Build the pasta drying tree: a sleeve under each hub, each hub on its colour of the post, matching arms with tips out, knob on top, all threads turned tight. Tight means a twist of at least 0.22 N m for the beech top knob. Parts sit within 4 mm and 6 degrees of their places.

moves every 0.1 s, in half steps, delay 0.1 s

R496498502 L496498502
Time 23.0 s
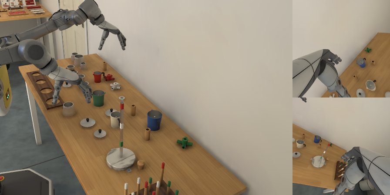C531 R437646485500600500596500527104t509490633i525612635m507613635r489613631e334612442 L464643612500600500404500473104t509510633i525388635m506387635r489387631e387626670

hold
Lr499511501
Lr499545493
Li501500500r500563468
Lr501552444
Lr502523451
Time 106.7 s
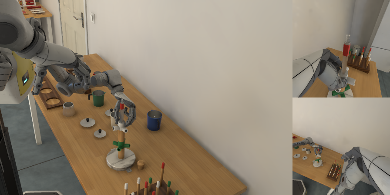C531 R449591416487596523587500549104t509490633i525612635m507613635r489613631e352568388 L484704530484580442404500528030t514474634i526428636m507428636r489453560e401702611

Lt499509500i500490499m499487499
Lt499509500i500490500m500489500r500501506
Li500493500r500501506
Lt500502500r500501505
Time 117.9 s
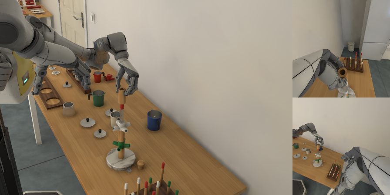C531 R449591416487596523587500549104t509490633i525612635m507613635r489613631e351568388 L484662530475589461411495545025t515473634i525433635m507432634r489453561e439667625

Lt497490497
Lt497490497
Lt497490498
L497512504t497490498
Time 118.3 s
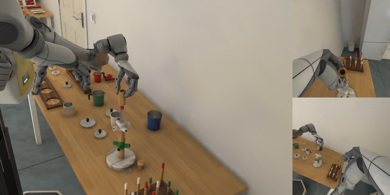C531 R449591416487596523587500549104t509490633i525612635m507613635r489613631e351568388 L484663529475589461411495546024t515473634i525433635m507432634r489453561e438668625

L497536504t497490498
L497562504t497490498
L496582502t496490498
L497584504t496490498
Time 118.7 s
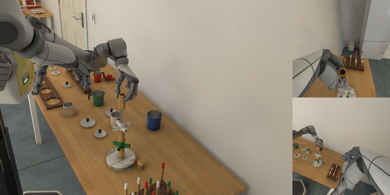C531 R449591416487596523587500549104t509490633i525612635m507613635r489613631e351568388 L484670530475589461411495546025t515473634i525433635m507432634r489453561e435672626

L497576504t496489498
L497556504t496488497i499508498m500504499
L497538504t497487497m500505499
L499518503t496487496i499509497
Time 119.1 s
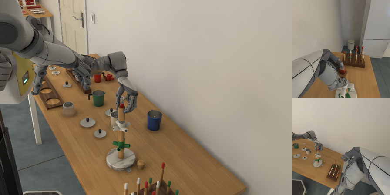C531 R449591416487596523587500549104t509490633i525612635m507613635r489613631e351568388 L484686530475589461411495546024t515472634i526433635m507432634r489453561e427679626

Lt496487497
L496502502t496487497
Lt496487497
Lt496486497
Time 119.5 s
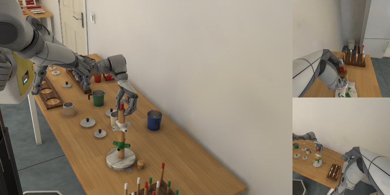C531 R449591416487596523587500549104t509490633i525612635m507613635r489613631e351568388 L484688530475589461411495545024t515473634i526433635m507432635r489453561e426680626

Lt498493499i499504499m500502499
Lt500501500i500500501m500501500
Li500499500m500499500
hold
L496498502t500501500i500499499m500498500
Li500499500m500498500
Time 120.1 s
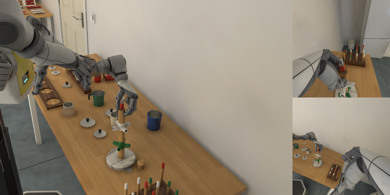C531 R449591416487596523587500549104t509490633i525612635m507613635r489613631e352568388 L484688530475589461411495545027t514474634i526432635m507431635r489453561e426681626

Lt499505500i500495500m500495500
Lt499507500i500489500m500490500r500502505
Lt499509500i499486500m500487501r500503507
Lt498509500i499487500m500487501r500503507
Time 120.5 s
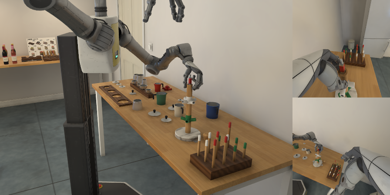C519 R518513499490596524593500538104t509490633i525612635m507613635r489613631e417489482 L566610607471589464417495556041t514480634i526423635m507423635r489455563e520602710

Lt499506500r500501505
Lt500502500r500500504
Lt500499500
hold
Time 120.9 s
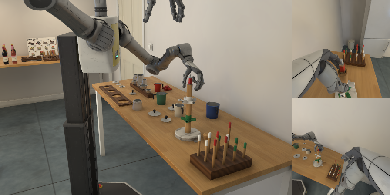C519 R518513499490596524593500538104t509490633i525612635m507613635r489613631e417489482 L566610607471589464417495556057t512487634i525413635m507413636r489457570e520602710

L505492511
L518480527
L531466544
L541454562497502499500
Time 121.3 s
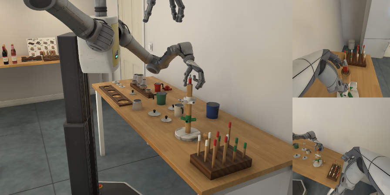C519 R518513499490596524593500538104t509490633i525612635m507613635r489613631e417489482 L569608611471589464417495556056t513485634i525413635m507413636r489456571e520601711

L533450579493504500500
L509454597488504501500
L489460606488504501500
L478460608491502501500
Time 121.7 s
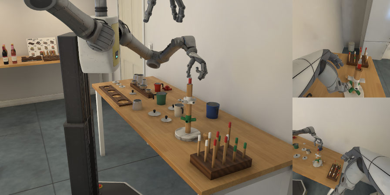C519 R518513499490596525593500538104t509490633i525612635m507613635r489613631e417489483 L573598627470587460418498558057t513485634i525413635m507413636r489456571e520594723

L475460608492500503500
L477462606e448474573
L477462604495500503500
L477462604495500503500
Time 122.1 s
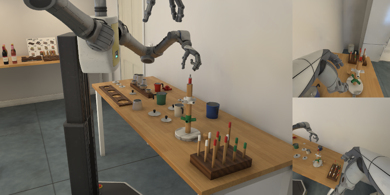C519 R518513499490596524593500538104t509490633i525612635m507613635r489613631e417489482 L569590649470585456418501558057t513485634i525413635m507413636r489456571e509589740

L476460605495500503500
L474460606495500503500
L476458605495498503500e445466551
L476458605e447468543
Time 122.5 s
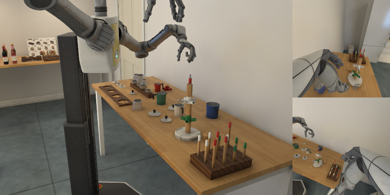C519 R518513499490596524593500538104t509490633i525612635m507613635r489613631e418489482 L564582670469582453418502557057t513485634i525413635m507413636r489456571e496582753

L476458605498498504500
L477456604496496505500
L476456602496494505500
L476454602496494505500
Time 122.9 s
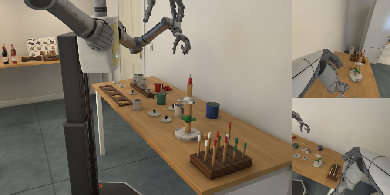C519 R518513499490596524593500538104t509490633i525612635m507613635r489613631e418489482 L559573690469580449416502555057t513485634i525413635m507413636r489456571e484575762

L477456596496494505500
L479460588496494505500
L485470568497492507500
L489480545499492506500
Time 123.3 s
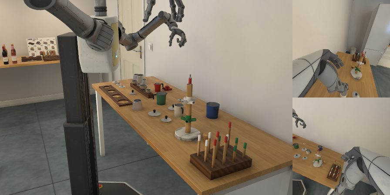C519 R518513499490596524593500538104t509490633i525612635m507613635r489613631e418489482 L555564709470578445414502550057t513485634i525413635m507413636r489456571e475569767

L494490523498494504500
L497496509499496503500
hold
hold
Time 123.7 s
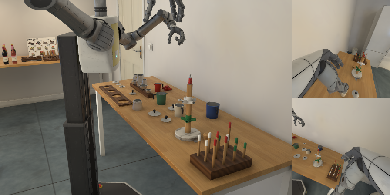C519 R518513499490596524593500538104t509490633i525612635m507613635r489613631e418489482 L554562714470577443412500547057t513485634i525413635m507413636r489456571e472567768

hold
hold
hold
L498498497
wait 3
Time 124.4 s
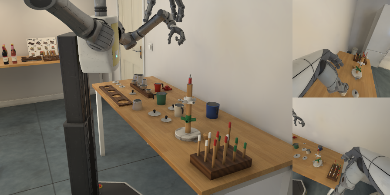C519 R518513499490597524593500538104t509490633i525612635m507613635r489613631e418489482 L554563713470577443412500547057t513485634i525413635m507413636r489456571e472567768

hold
Rr500498500
Rr499479500
Ri501500500r499445485
Rr500438458
Rr501458444
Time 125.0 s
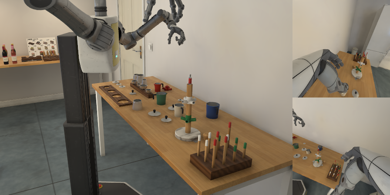C519 R518513499490597524593500538104t509490633i525612635m507613635r488585630e418489482 L554563713470577443412500547057t513485634i525413635m507413636r489456571e472567768

Rr502486458
hold
hold
Rr500500498 B500501501
